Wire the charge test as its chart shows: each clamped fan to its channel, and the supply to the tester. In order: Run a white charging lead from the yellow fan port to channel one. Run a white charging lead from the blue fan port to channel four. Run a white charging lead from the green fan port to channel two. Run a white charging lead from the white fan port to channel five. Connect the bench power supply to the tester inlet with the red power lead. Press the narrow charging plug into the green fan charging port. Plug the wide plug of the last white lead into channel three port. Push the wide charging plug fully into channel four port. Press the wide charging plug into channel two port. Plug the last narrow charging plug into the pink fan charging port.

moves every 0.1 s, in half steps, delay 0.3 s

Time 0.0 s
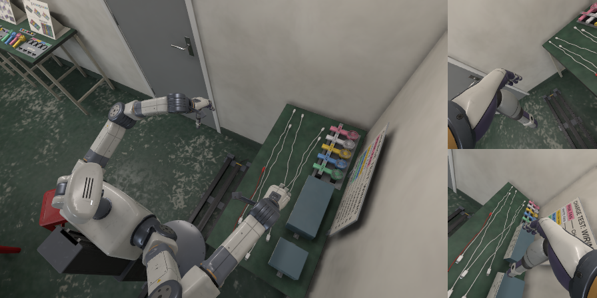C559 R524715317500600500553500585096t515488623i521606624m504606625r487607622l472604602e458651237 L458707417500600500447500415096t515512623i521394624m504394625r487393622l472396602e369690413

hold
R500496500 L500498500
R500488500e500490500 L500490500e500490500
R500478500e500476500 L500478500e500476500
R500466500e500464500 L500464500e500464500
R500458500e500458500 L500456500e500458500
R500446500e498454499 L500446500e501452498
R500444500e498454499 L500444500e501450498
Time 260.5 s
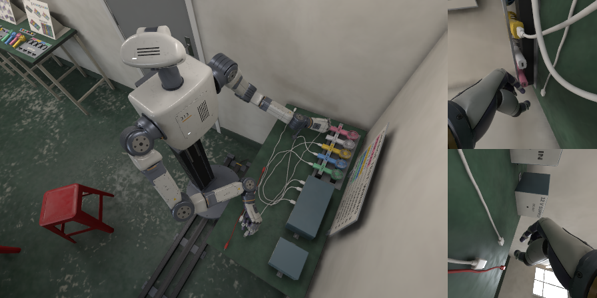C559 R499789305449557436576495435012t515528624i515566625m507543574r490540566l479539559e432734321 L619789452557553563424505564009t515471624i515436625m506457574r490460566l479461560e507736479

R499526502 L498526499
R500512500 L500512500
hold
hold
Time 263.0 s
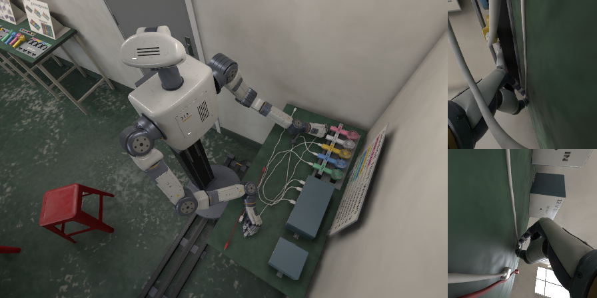C559 R499799305449558436576495435003t514533624i516559625m507544564r490541557l478541552e434736327 L619799452557553562424505565000t514464624i516443626m507456566r491460558l479460553e507739472

R501444503500496500500 L500456500t503486495i502515494m500499499
R505438512500486500500r499501499e485488466 L491444503500506500500t503490497i501512496m500499499r500499499
R509446524500474500500e482486463 L475442507500516500500r500498499
R513460533500466500500t501514495i502486495 L463450511500524500500
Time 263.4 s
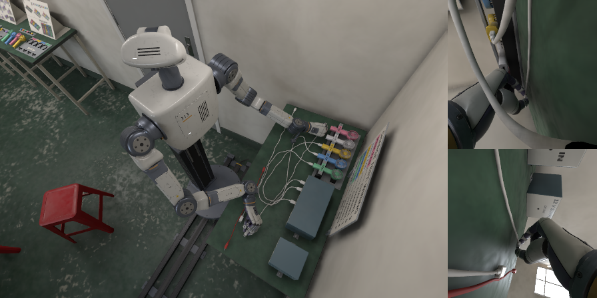C559 R499794306449558436576495435004t515533624i516559625m507545563r490542556l478542551e433736324 L619796452557553562424505565000t514464624i517443626m507456563r490459557l478459551e507738476

R512472535498462499500t501512496i501489496r500501500 L453462515500530500500t502487496i502513495
R514482536498460499500 L449474515500534500500t503484495i503516494
R514486536500460500500t502513496i502488496 L449482515500534500500t503481493i503518492
R515488534499460502500t502512496i502489496 L451488516500534500500t503478492i504520491
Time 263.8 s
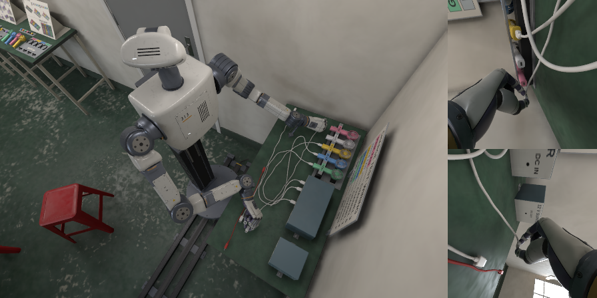C559 R501785309460558429585495447004t515533624i516559625m507545562r490543556l478542550e430734319 L615786453563553557431505572001t514466624i516443626m507455563r490457556l478458551e503733486

R513490533499460502500 L451490516500534500500t503476490i504523489
R515494532500462500500e489484474 L454492513500534500500t504474489i505525488
R515494532501462498500e492482472 L459494510500534500500
R518494531500460500500 L465496510500534500500
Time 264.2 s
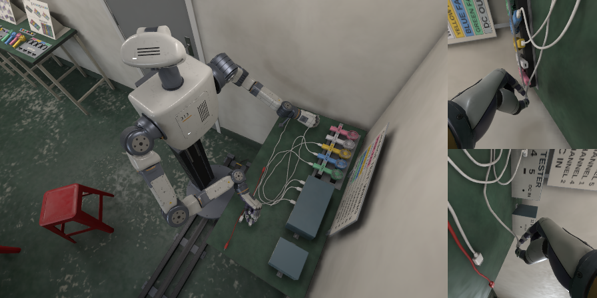C559 R505782316481557420596495473004t514533624i516559625m507545562r490543556l478542550e426732314 L605782456574553540449505586001t514465624i516443625m507455563r490457556l478458551e496723501

R518496529500460500500 L470496507500534500500t505477491i504522490
R519496527500460500500 L474496504500534500500t504484495i503515494
R521498527500460500500 L479498502500534500500t504488496i502511496
R521498526502460501500t502513496i502487496 L484498499500534500500t503488496
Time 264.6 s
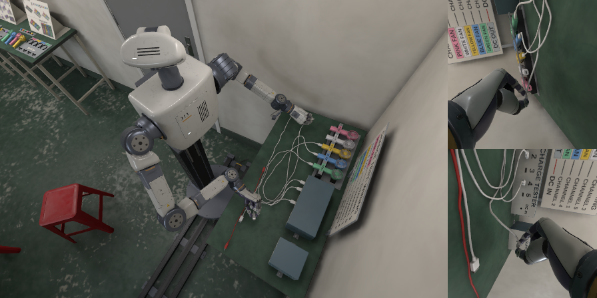C559 R510780324506557418600495504004t515533624i516559625m507545562r490543556l478542550e423728308 L596780457582553519474505596001t513465624i516443625m507455563r490457556l478458551e486717507

R523500526502460501500t501511497i501489497e503474471 L489500495500534500500
R524502522502462501500t501514496i502486495e505472472 L496502492500534500500
R526502523500462500500t501512497i502488496e508474475 L502502488500534500500
R527502521500460500500t502514496i502486495e507474477 L506504487500534500500
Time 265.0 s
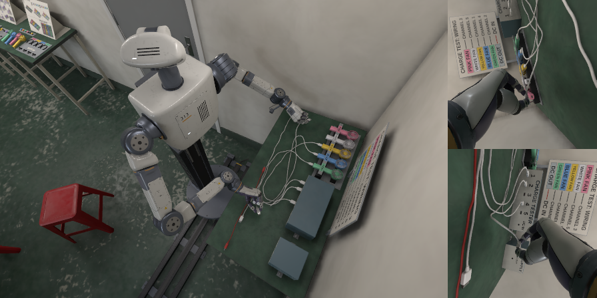C559 R515779329529557423595495531004t515533624i516559625m507545562r490543556l478542550e423724302 L592780457585553499498505600001t515465624i516443625m507455563r490457556l478458551e485716509

R528504519501460498500t502512496i502488496e509474478 L509504484500534500500
R530504518503460499500t502514495i502486495 L512506481500534500500
R534506519502460501500t503517494i503484494 L515508478500534500500
R537508516500460500500t502514496i502486495 L522510477499534502500
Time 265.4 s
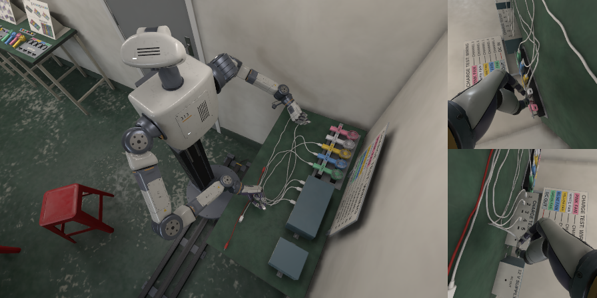C559 R520780334546557432585495553004t514533624i516559625m507545562r490543556l478542550e424720299 L592780454583553482519505598001t515465624i516442625m507455563r490457556l478458551e490716509

R542510513500460500500t503517495i503484494 L527514475499532502500
R546514506500464500500t503519493i504481492 L536518472500526500500
R556520496502468501500t503522492i504479491 L543524470502518501500
R557526484502478501500t503524490i503476489 L545524470502510501500t501489497
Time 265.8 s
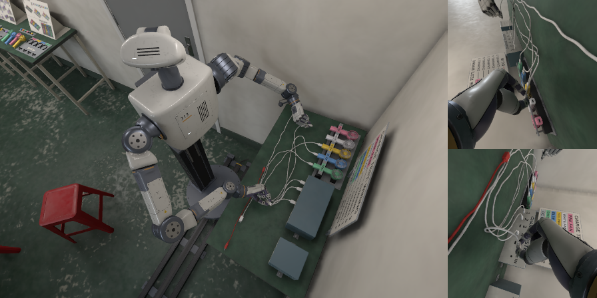C559 R528781339565557449564495577004t514533624i516559625m507545562r490543556l478542550e428714295 L595782448575553460544505589001t515465624i516443625m507455563r490457556l478458551e505716505

R551526478500488500500t505525490i501475488 L539522475
R540524479500496500500t507521492i501478490 L531518480500502500500
R528518484t507513496i501486495 L521514486
R518510489t506511497i502490497 L513508492
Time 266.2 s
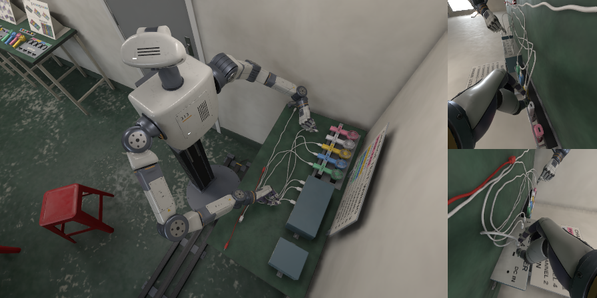C559 R540786338573557463548495587002t511535623i518558625m507545562r490543556l478542550e433717299 L603787442570553452554505584001t515466624i516443625m507455563r490457556l478458551e517720496

Rt503512497
Ri502489496 L501500498
Rt500511496
L500500500
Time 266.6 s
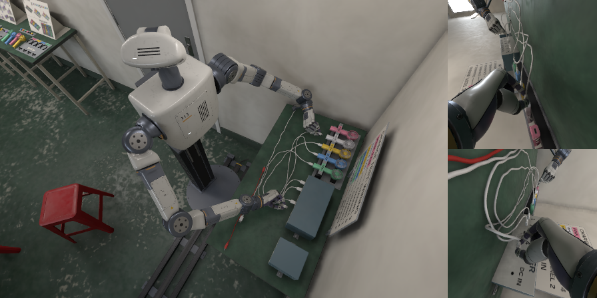C559 R545789335574557464547495588004t516533624i516559625m507545562r490543556l478542550e434720302 L607789440569553451555505583001t514466624i516443625m507455563r490457556l478458551e521721492

hold
hold
hold
R509500499505504497500t502513496i502488496 L508502494489492507500t501486495i502513495
